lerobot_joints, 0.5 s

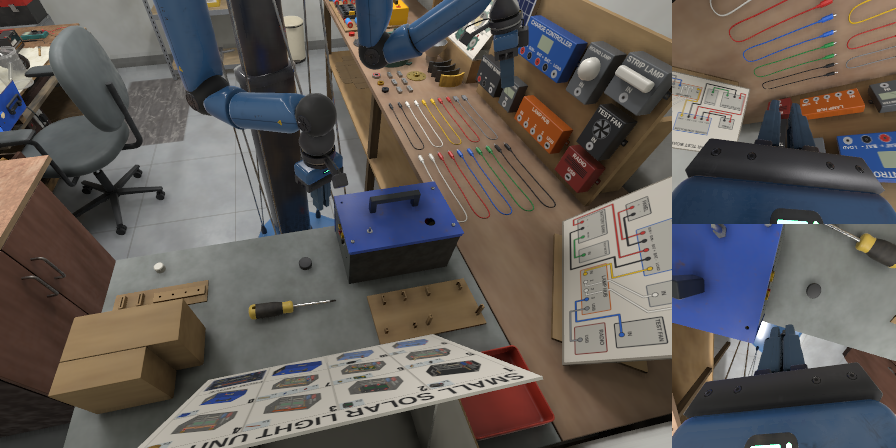R joints -19 -10 116 -1 -106 -166, 354 -123 175, 1 -1 -100, 8 -100 1, 7. L joints 35 -1 131 0 -108 0, 395 434 316, 31 21 -93, -57 82 0, 16. Torso joints 845. Base. Camera 811 -401 726, -53 37 -76, 58 81 -1
{"right_j1.pos": -19.2, "right_j2.pos": -10.1, "right_j3.pos": 116.2, "right_j4.pos": -0.7, "right_j5.pos": -106.0, "right_j6.pos": -165.7, "right_grip.pos": 8, "left_j1.pos": 34.7, "left_j2.pos": -0.6, "left_j3.pos": 130.9, "left_j4.pos": 0.1, "left_j5.pos": -108.2, "left_j6.pos": 0.3, "left_grip.pos": 17, "t1.pos": 845.0, "forward.pos": 0.0, "left.pos": 0.0, "turn_left.pos": 0.0}

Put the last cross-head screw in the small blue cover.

{"right_j1.pos": -28.1, "right_j2.pos": -6.7, "right_j3.pos": 114.3, "right_j4.pos": 0.0, "right_j5.pos": -107.8, "right_j6.pos": -167.3, "right_grip.pos": 0, "left_j1.pos": 34.8, "left_j2.pos": -0.7, "left_j3.pos": 131.0, "left_j4.pos": 0.1, "left_j5.pos": -108.2, "left_j6.pos": 0.3, "left_grip.pos": 17, "t1.pos": 845.0, "forward.pos": -0.1, "left.pos": -0.1, "turn_left.pos": 0.0}
